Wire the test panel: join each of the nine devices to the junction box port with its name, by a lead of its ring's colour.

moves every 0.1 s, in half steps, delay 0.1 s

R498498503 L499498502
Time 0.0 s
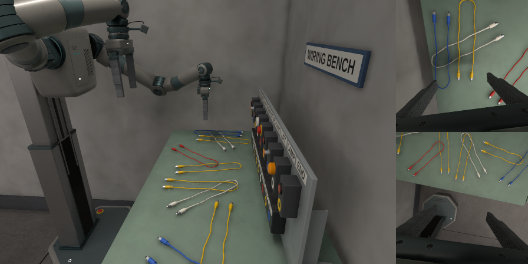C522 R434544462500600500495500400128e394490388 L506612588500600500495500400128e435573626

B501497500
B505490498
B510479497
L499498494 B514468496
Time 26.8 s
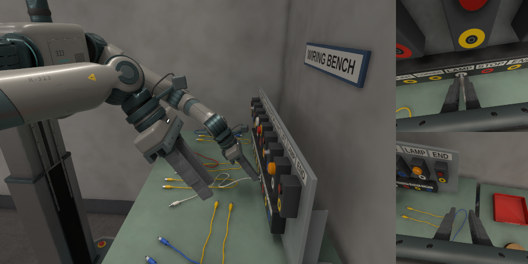C522 R501571352557582494489500401034e396514303 L551631451558581494489500401015e472569531

hold
hold
R498502506 L497496505
R487516520500498500500 L483476515e505488518
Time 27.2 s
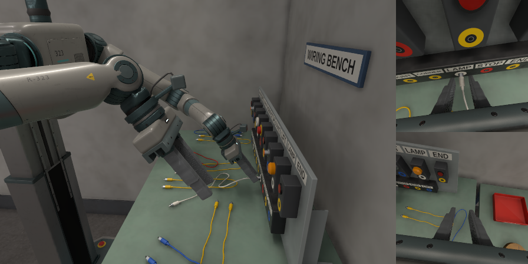C522 R501571352557582494489500401034e396514303 L550631451558581493489500401035e472569531

R475532534500492500500 L469450530
R470536543500480500500 L458428557
R472534544500466500500 L454420578
R477530540500456500500 L457420596502500501500
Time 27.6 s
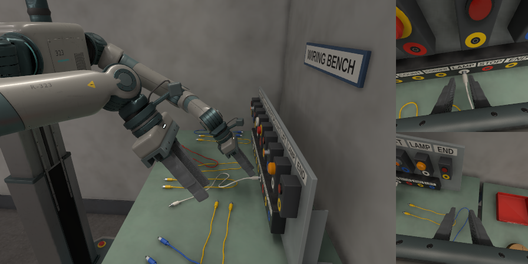C522 R498576356557582498496500400034e394516303 L545623456559581493489500401035e472566542

R478530538500454500500 L460422605e495466604
R478530534500454500500 L464426610e490460611
R478528534501452498500 L466428614
R477528535501452498500 L467430617501500503500
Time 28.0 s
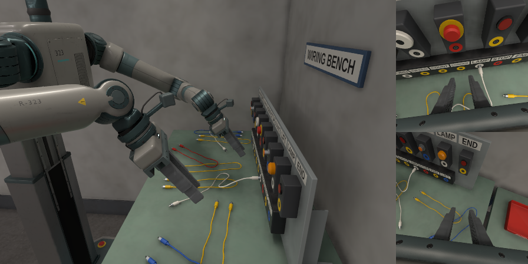C522 R495581363556582513523500403034e390517302 L539610474559581493489500401035e470560561

R477528535501452498500 L469432618
R477528535500454500500e498500499 L470432619
R475530534500454500500e506500502 L472434620
R477530532500454500500 L474436621
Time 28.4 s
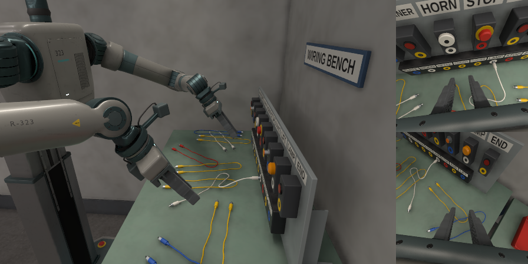C522 R491587368550582528549500413034e388517301 L534598494558581493489500401035e464553580

R475530534501452498500 L474438621
R477530532501452498500 L475438620e445440600
R475532531500452500500 L476438621
R476532530500452500500 L476440621
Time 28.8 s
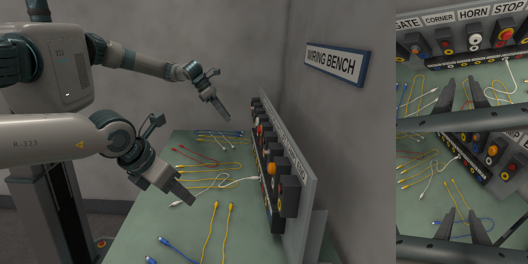C522 R487592374540581542572500430034e390518302 L530587514558581494489500401035e455543598

R474532529500452500500 L477440623
R474532529501452498500 L478440622499500502500
R474532529501454498500 L478442619
R474534526500454500500 L480448608
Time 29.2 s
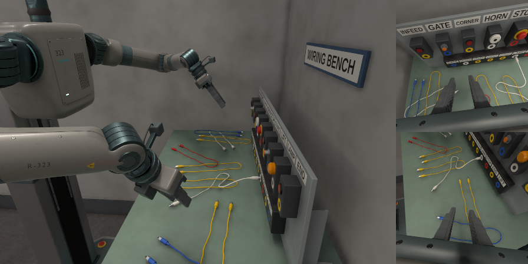C522 R483598378527581552588500453034e394521303 L526577535557582493489500401035e441532613

R475532527500452500500 L483456592
R475534524500452500500 L490472560
R476534522500452500500e544520517 L495486530
R475536520500454500500e547518519
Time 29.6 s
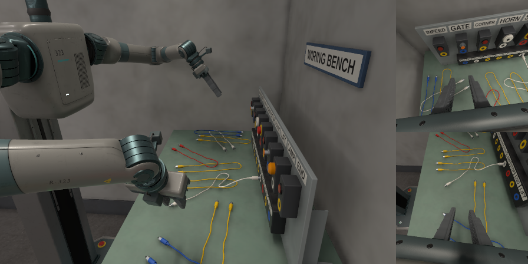C522 R479604383512581557598500480034e400525305 L523571549557582493489499401035e431526619

R475536520500454500500 L497498501
R475536520500454500500
R475534520500452500500
R476534518501452498500
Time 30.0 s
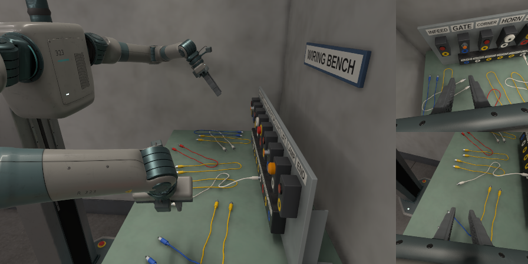C522 R475611386495581558600500507034e408529309 L523571550557582493489500401035e431526620

R477536516500452500500
R479538515500454500500
R480538513500454500500e555522533
R481538511500454500500
